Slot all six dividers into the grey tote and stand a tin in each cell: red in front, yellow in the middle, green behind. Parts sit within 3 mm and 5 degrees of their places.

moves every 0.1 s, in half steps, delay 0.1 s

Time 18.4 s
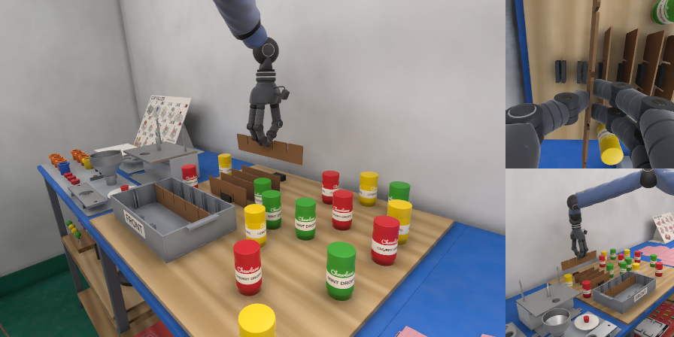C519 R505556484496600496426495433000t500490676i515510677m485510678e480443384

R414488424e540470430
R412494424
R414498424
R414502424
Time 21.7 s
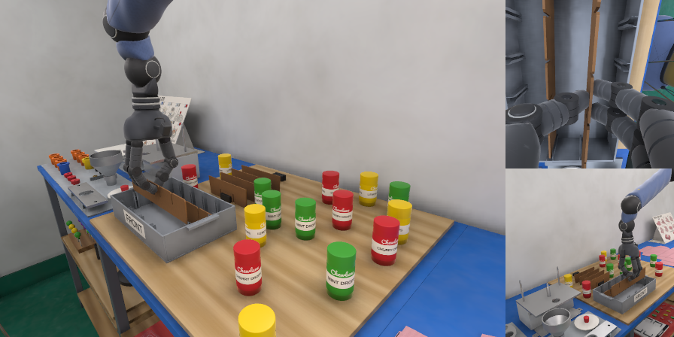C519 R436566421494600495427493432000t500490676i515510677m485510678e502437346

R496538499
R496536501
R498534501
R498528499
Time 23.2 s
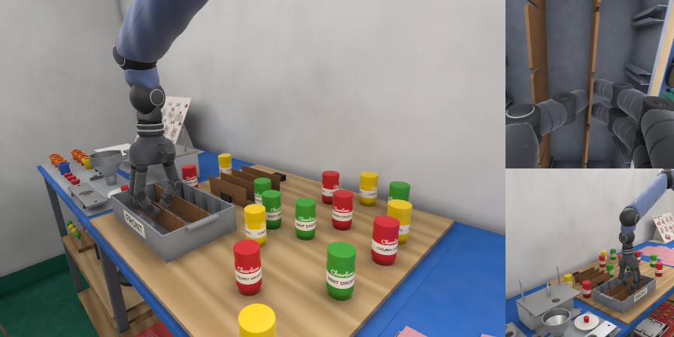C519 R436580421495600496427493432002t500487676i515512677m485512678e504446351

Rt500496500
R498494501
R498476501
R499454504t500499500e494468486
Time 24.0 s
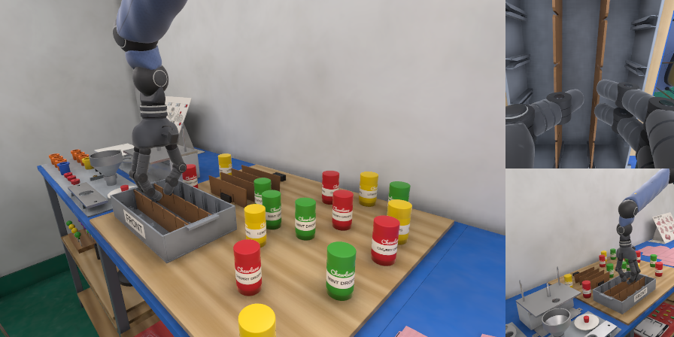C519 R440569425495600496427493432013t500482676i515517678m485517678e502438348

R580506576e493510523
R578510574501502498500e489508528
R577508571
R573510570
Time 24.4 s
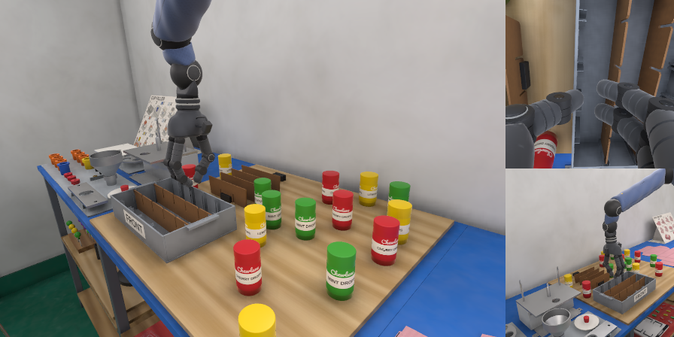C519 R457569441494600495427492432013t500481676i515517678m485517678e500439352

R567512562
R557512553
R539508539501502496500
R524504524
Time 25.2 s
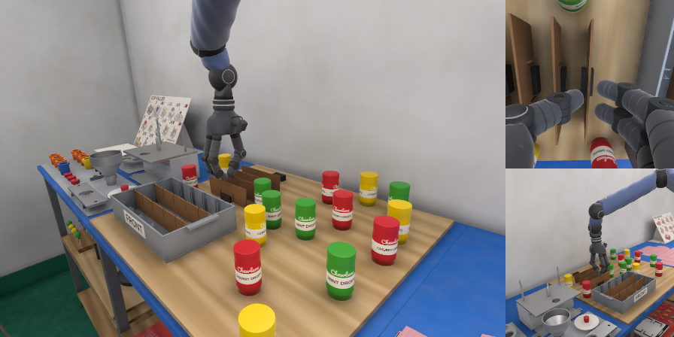C519 R476572457495600495426493433013t500481676i515517678m485517678e498444361

R498522501e502514507
R498528501e504520507
R498528501t500503500i500497500m500496500e505522506
R498522501t500504500
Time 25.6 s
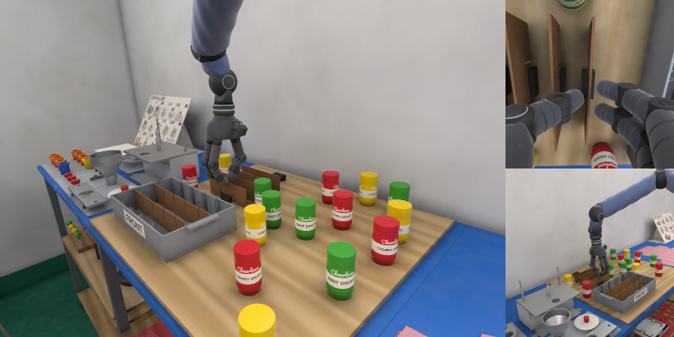C519 R476576457495600495426493433013t500481676i515517678m485517678e498446362

R498514499i500496500m500496500
R496506499t500504500i500496500m500495500
Rt500504500m500495500
Rt500504500i500496500m500495500
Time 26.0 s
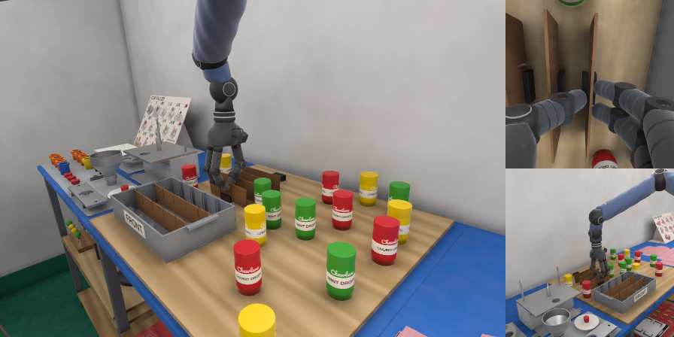C519 R476580457495600495426493433005t500486676i515513678m485512678e498449363

Rt500504500i500496500m500499500
Rt500499500i500496500
Rt500503498i500499499m500496498
R498500501t500509496i500495498m500491497
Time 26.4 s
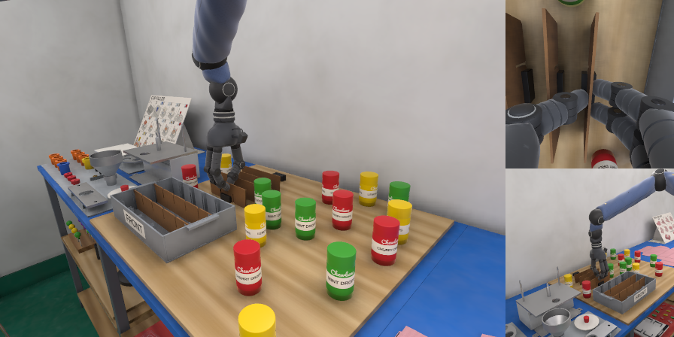C519 R476580457495600496426494433001t500487677i515510678m485511678e498449363

Rt500515493i500492496m500488495
Rt500515493i500490496m500488495
Rm500488495
hold
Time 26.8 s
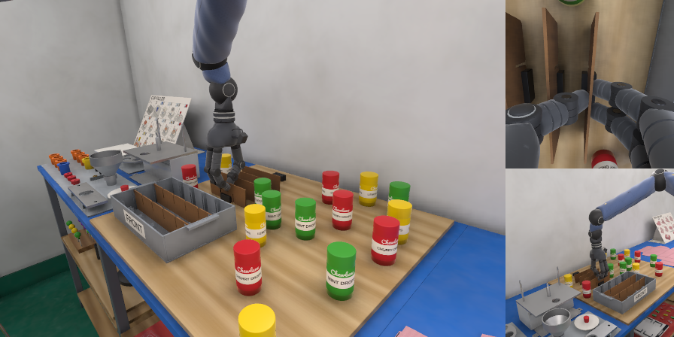C519 R475581457495600496426493433000t500489676i515510677m485509678e498449363

R498494499
R498476499
R496456501502502501500
R490444499502512501500
R483444495500524500500
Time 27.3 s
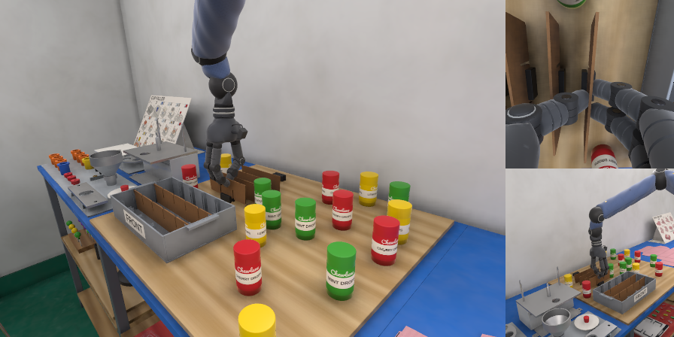C519 R475576457495600496426494433000t500489676i515510677m485509678e498446361

R473452494498532499500
R466462494498536499500e500490492
R461470490498538499500
R457474489500538500500
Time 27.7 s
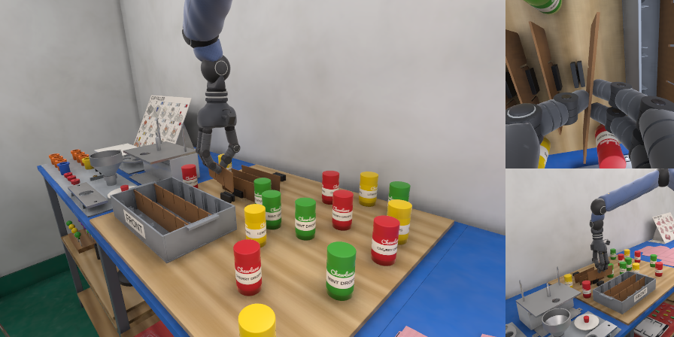C519 R471566456495600497413494452000t500489676i515510677m485509678e499442358

R458478487500538500500
R456482487499538502500
R453486488499538502500
R451488489498538499500
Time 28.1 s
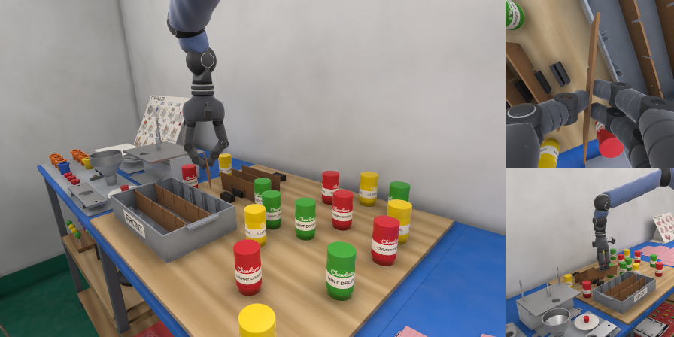C519 R462561453494600499402494479000t500489676i515510677m485509678e500443355

R451488489498536499500e495490503
R452490488499536502500e487470500
R452490488500538500500e492480500
R452494486500538500500e499502502
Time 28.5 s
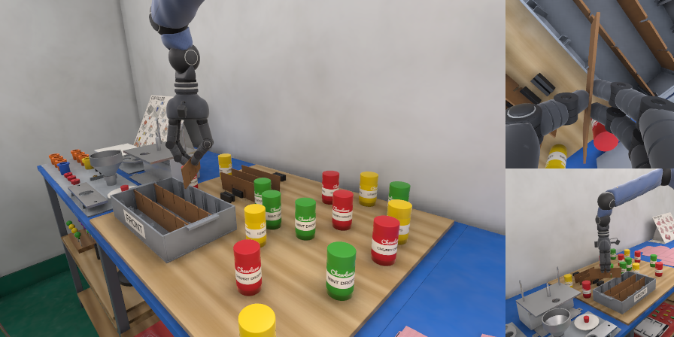C519 R452559451494600501400494507000t500489676i515510677m485509678e499440355

R454496486499536502500
R453498488499538502500
R452500488500538500500
R450500487500538500500
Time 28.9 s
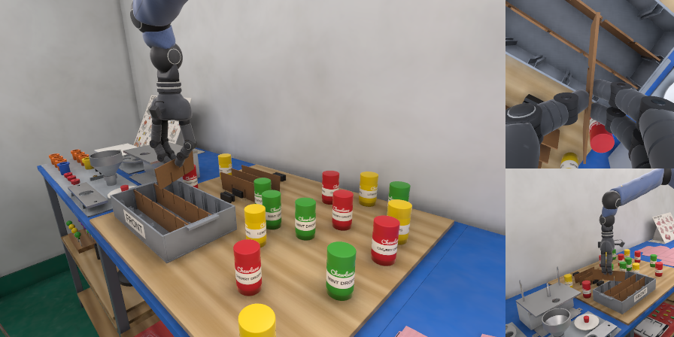C519 R442558448494600502407494535000t500489676i515510677m485509678e499441356

R452500488499536502500
R452504488498536501500e498512514
R459506490498532499500
R465506492500526500500
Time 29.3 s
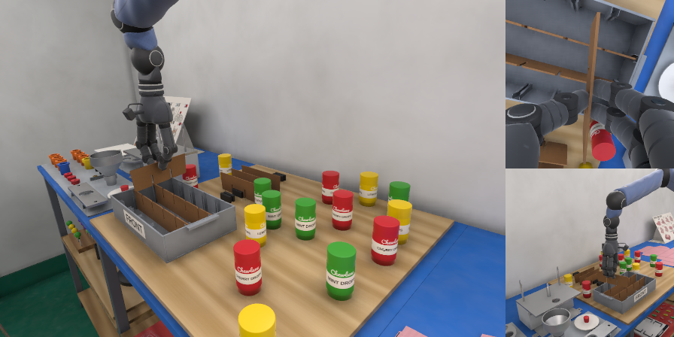C519 R432559445495600503420494560000t500489676i515510677m485509678e499444358

R475506494499520502500
R485506495499514502500
R492504500
hold
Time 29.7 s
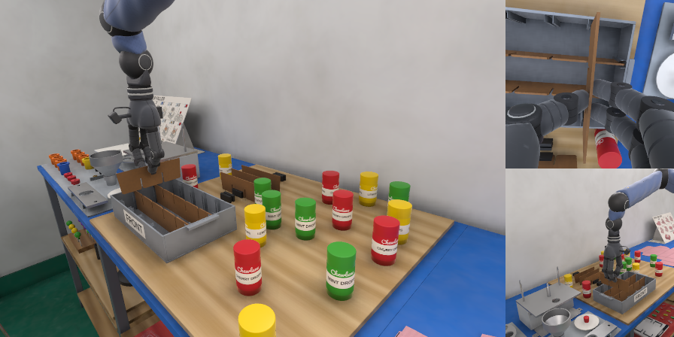C519 R427561443495600504431494572000t500489676i515510677m485509678e499446360

Rt500513494i500490495
R498498501501500498500
hold
hold
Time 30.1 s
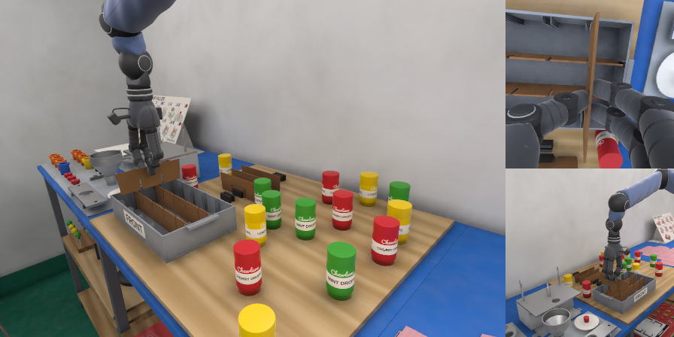C519 R427561443495600504432494573000t500489676i515510677m485509678e498446361

R496512499
R495528496502500501500
R495536496
R496536499
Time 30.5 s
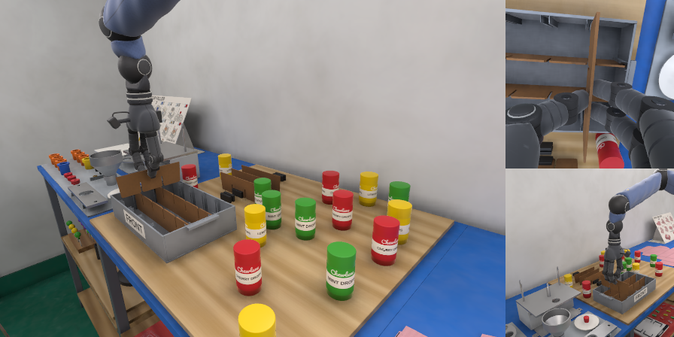C519 R426564443495600505432493573000t500489676i515510677m485509678e499448361

R498538501e504524507
R498538501
R498536501
R498534499
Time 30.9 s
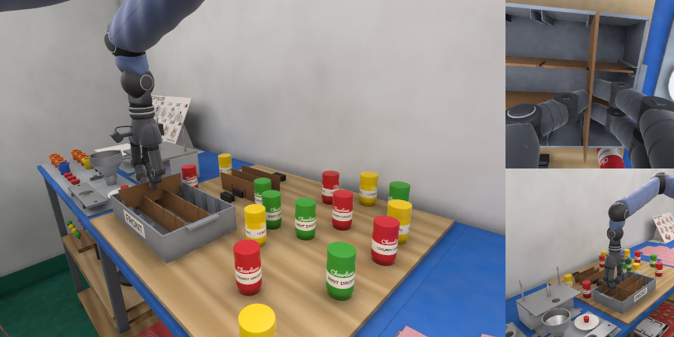C519 R426573443495600505432493573000t500489676i515509677m485509678e500454363

R498526499
R496518499
hold
R498500501
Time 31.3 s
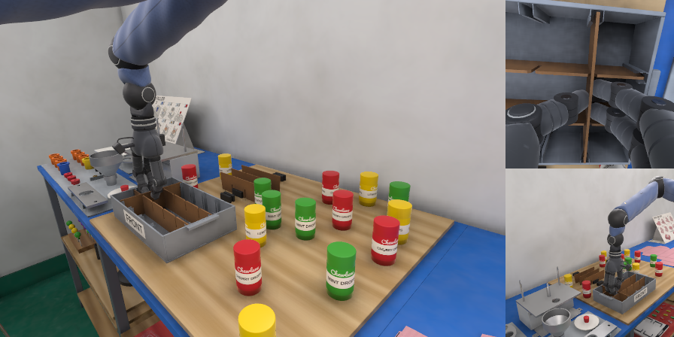C519 R426579443495600505432493573000t500489676i515510677m485509678e500458364

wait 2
R498500501t500510496i500492497m500491496
Rt500503499i500497499m500497499
Rt500499500i500501500m500501500
Rt500498500i500502500m500502500
Rt500497500i500503500m500503500
Rt500496500i500504500m500504500
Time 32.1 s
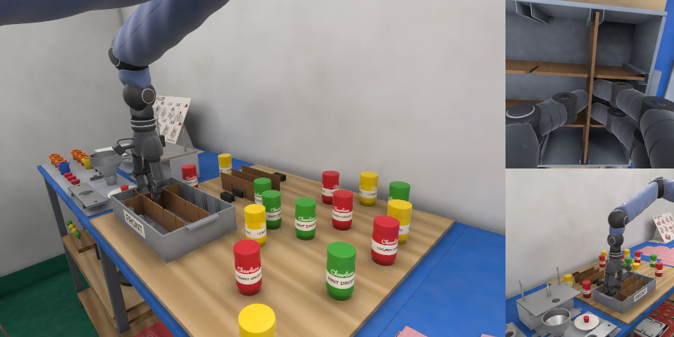C519 R426579443495600505432493573001t500487676i515511677m485510678e500459364

R498500499t500495500i500505500m500506500
hold
R498494501500498500500i500503501
R499478502500494500500
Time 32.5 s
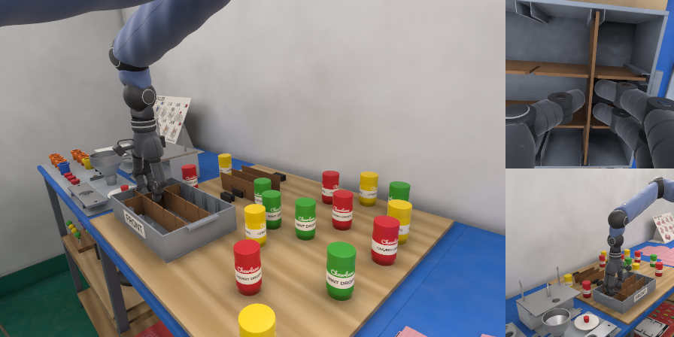C519 R426580443495600505432493573011t500482676i515516677m485516678e501459364

R503462503500488500500
R509452505500478500500e496462486
R517448507498470499500
R526452512498466499500
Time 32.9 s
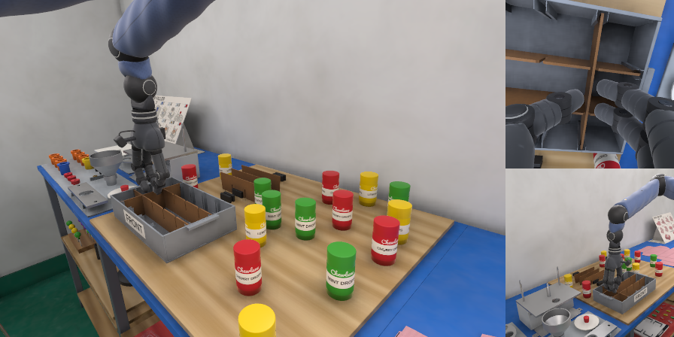C519 R428573444495600505425493566013t500482676i515517678m485517678e500454362

R535460517500464500500
R544468520500464500500
R547476518500464500500
R549484519500464500500e497480491
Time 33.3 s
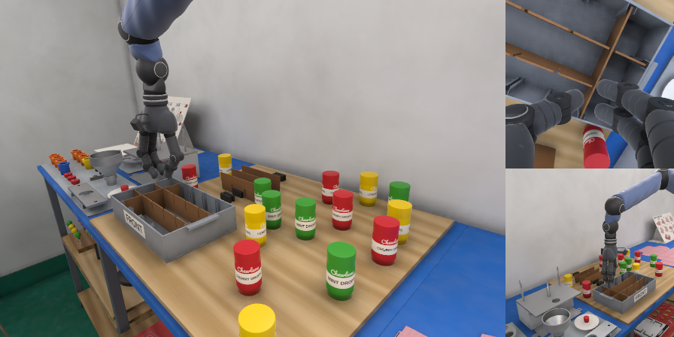C519 R435565447494600503410493543013t500482676i515517678m485517678e500446359

R548488521501464498500
R550492521501464498500
R550496521501464498500
R552502520501466498500
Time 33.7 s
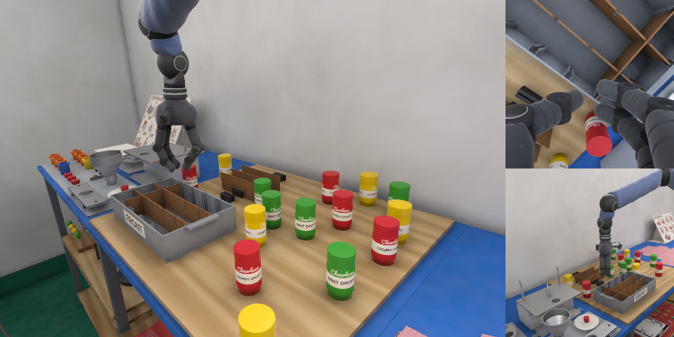C519 R447562451493600501402493517013t500482676i515517678m485517678e499442357

R550502521500466500500
R550504521500464500500e491490510
R550506521501464498500
R548508521501464498500
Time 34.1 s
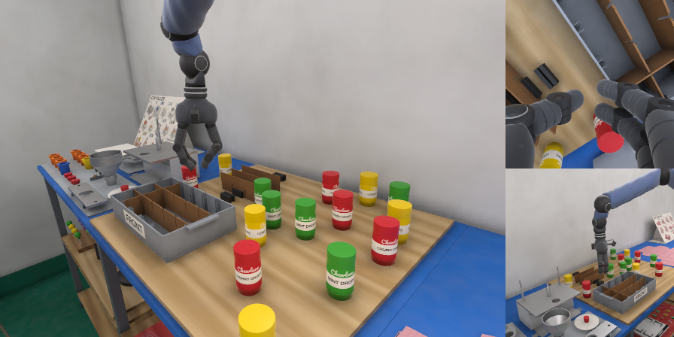C519 R459563455492600499401492490013t500482676i515517678m485517678e498440358

R549510519501464498500
R549512519501464498500
R549512519501466498500
R548514521502466499500
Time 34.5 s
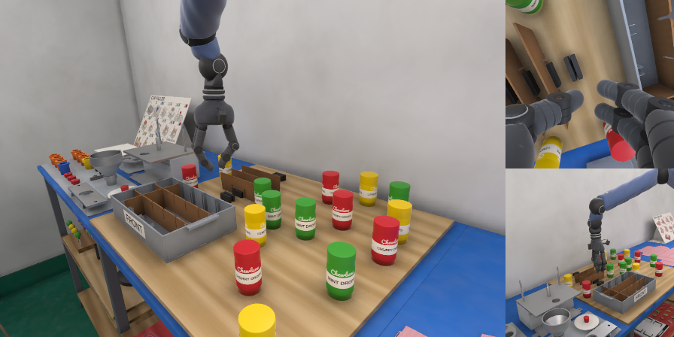C519 R470566460493600497407493463013t500482676i515517678m485517678e495439361

R546516520502466499500
R539518516501470498500e484502525
R530516513501474498500
R521510508501482498500
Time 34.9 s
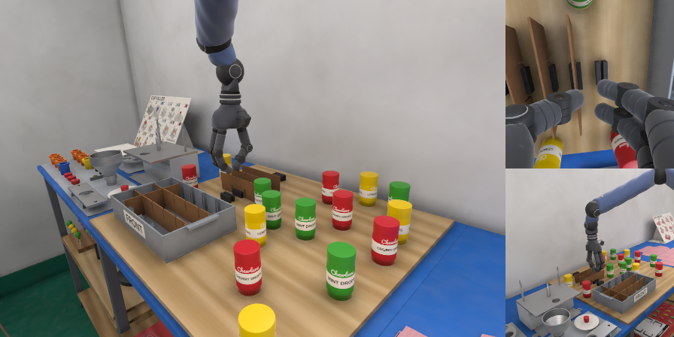C519 R480570464494600496420493441013t500482676i515517678m485517678e493439365

R511508505501488498500
R503506503
hold
hold
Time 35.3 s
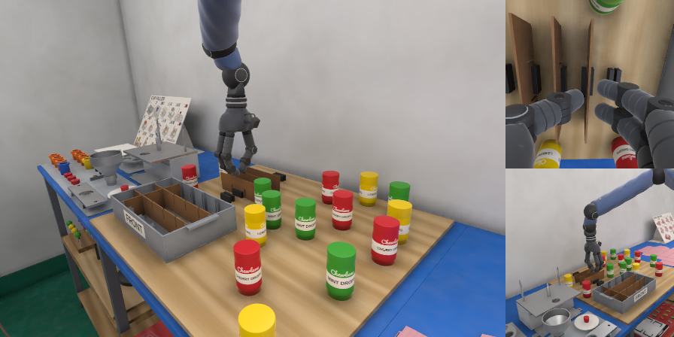C519 R484572465495600496426493433013t500482676i515517678m485517678e492440367

hold
R496508501
R496520501
R496528501500498500500
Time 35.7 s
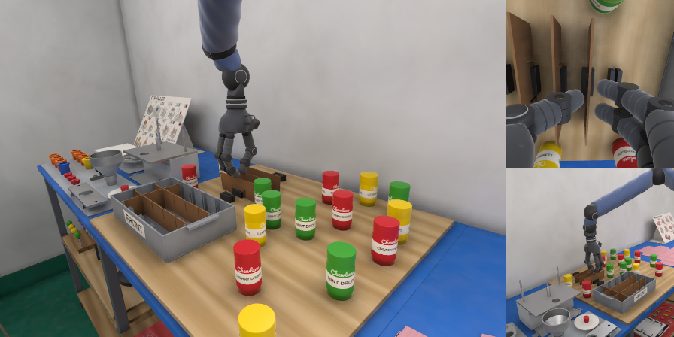C519 R484574465495600496426494433013t500482676i515517678m485517678e492440367

R498528501t500503500i500495500m500496500
R498522499t500504500m500495500
R498516499i500494500m500495500
R498506499t500504501i500494500m500495500
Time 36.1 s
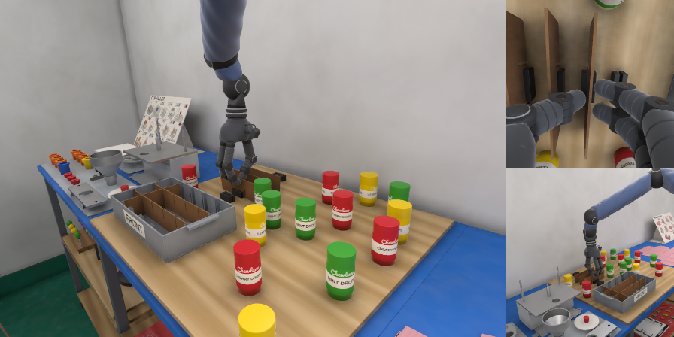C519 R484580465495600496427493432007t500484676i515514678m485514678e493444369

Rt500504501i500494500m500495500
Rt500505500m500495500
Rt500503499i500497499m500498499
R498494501t500508496i500493497m500494497
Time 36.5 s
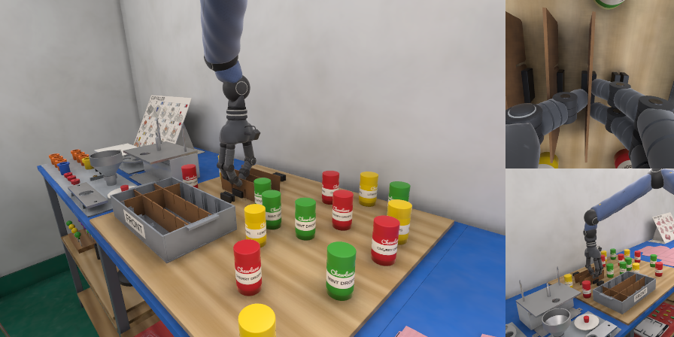C519 R484580465495600496427494432000t500487677i515509679m485510679e493445369

R498476501t500514493i500489495m500490495
R494456498500502500500t500515492i500488494m500489495
R484446489500514500500t500515493i500487494m500488495
R472448483500526500500
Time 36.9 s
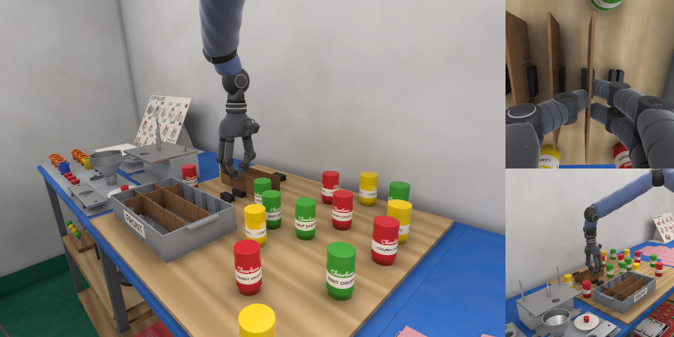C519 R483575465495600496425494434000t500489676i515508678m485509678e493442367

R466456480500534500500e509484476
R463468476498536499500
R459476475498536499500
R457478475500538500500
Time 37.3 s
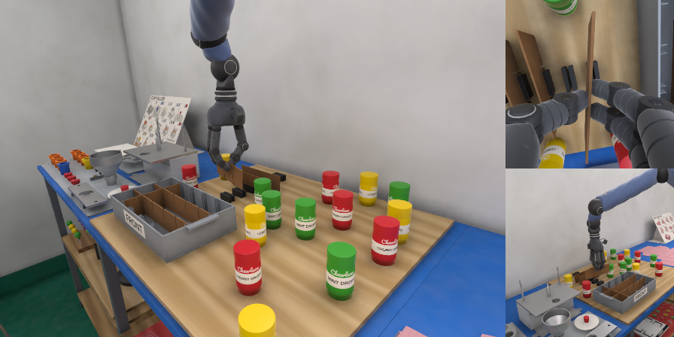C519 R476566460495600498411494455000t500489676i515508678m485509678e495438361

R459478471499538502500
R457482470499538502500
R458484473499538502500
R456484472498538499500
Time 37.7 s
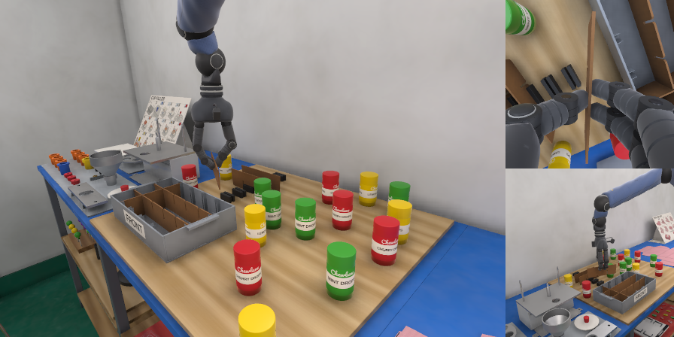C519 R467562453494600500402494482000t500489676i515508678m485509678e499438354

R456486472498538499500e509502484
R454486472499538502500e510502482
R454488472499536502500
R457490470500536500500
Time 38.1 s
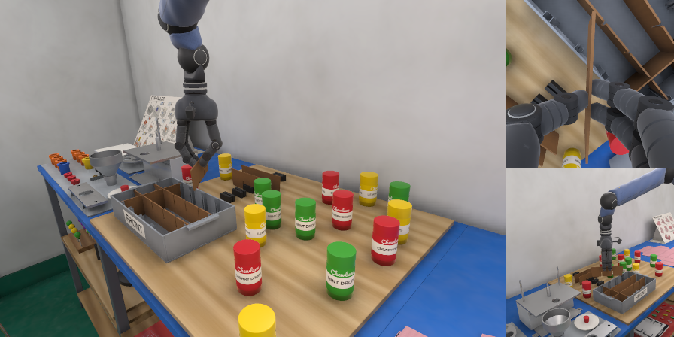C519 R459560448494600501400494508000t500489676i515508678m485509678e501439350

R457492470498538499500
R454492472498538501500
R454494472499536502500
R454494472500538500500
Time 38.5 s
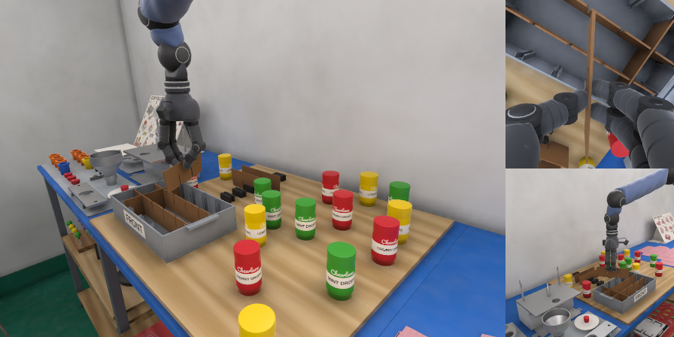C519 R449558441495600503408494539000t500489676i515508678m485509678e503440347

R455498470500538500500e504508495
R456502472499536502500e503508497
R461506476499532502500
R468510480499528502500
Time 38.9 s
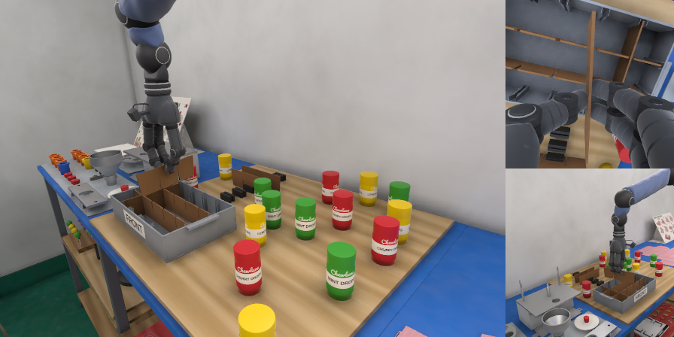C519 R440558434496600504423494563000t500489676i515508678m485509678e504441346

R477512487498522501500
R487510494498514499500
R494506498500506500500
hold
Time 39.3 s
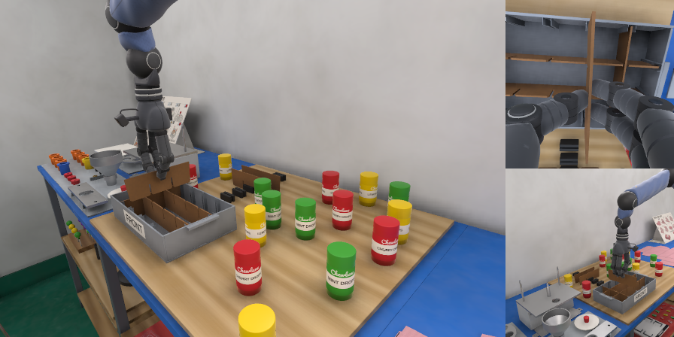C519 R436561432496600504432494573000t500489676i515508678m485509678e505444347

hold
hold
R496514501500502500500
R496530501500504500500
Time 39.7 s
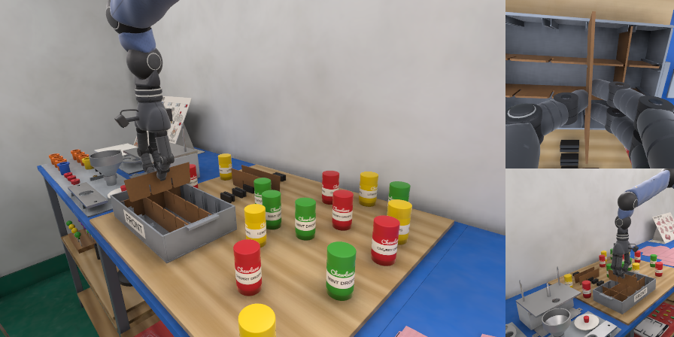C519 R437561432496600505433494574000t500489676i515508678m485509678e505445347

R498538501
R499536502
R498536499e510526501
R496538499e507526504
